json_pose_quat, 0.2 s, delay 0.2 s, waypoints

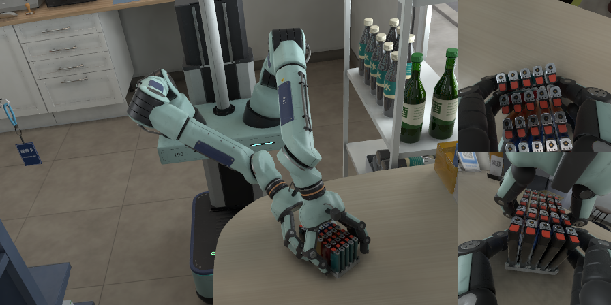R 762 242 875, 78 49 -37, 58 -80 15, 80, tips 0 -48 176, 15 61 178, -15 47 179. L 816 274 877, 35 27 -90, 46 -88 -8, 79, tips 0 47 176, 15 -61 178, -15 -48 179. Camera 1603 94 1772, -82 -5 -57, 3 99 -13
{"right": {"position": [0.762, 0.242, 0.875], "rotation": [0.111, -0.775, -0.294, -0.548], "gripper": 0.080, "thumb": [0.000, -0.048, 0.176], "index": [0.015, 0.061, 0.178], "middle": [-0.015, 0.047, 0.179]}, "left": {"position": [0.816, 0.274, 0.877], "rotation": [0.093, -0.948, -0.223, -0.205], "gripper": 0.079, "thumb": [0.000, 0.047, 0.176], "index": [0.015, -0.061, 0.178], "middle": [-0.015, -0.048, 0.179]}}

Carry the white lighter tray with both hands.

{"right": {"position": [0.762, 0.242, 0.887], "rotation": [0.117, -0.773, -0.300, -0.547], "gripper": 0.065, "thumb": [0.000, -0.035, 0.174], "index": [0.015, 0.062, 0.178], "middle": [-0.015, 0.031, 0.176]}, "left": {"position": [0.816, 0.274, 0.887], "rotation": [0.093, -0.948, -0.223, -0.206], "gripper": 0.064, "thumb": [0.000, 0.038, 0.175], "index": [0.015, -0.062, 0.178], "middle": [-0.015, -0.033, 0.177]}}
